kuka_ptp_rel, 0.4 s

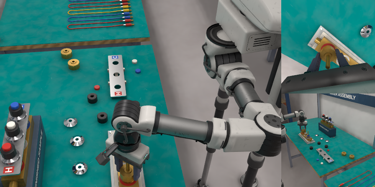R joints -89 95 79 109 81 99 116, 623 264 79, 0 0 -100, 69 -72 0, 47. Torso joints 574. Base. Camera 747 893 959, -18 -72 -67, -97 25 0

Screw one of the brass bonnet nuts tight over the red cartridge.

PTP_REL {A1 -0.12, A2 0.48, A3 0.60, A4 0.03, A5 -0.23, A6 -0.64, A7 40.86}
GRIP(61.8)
SET_torso({t1 1.7})
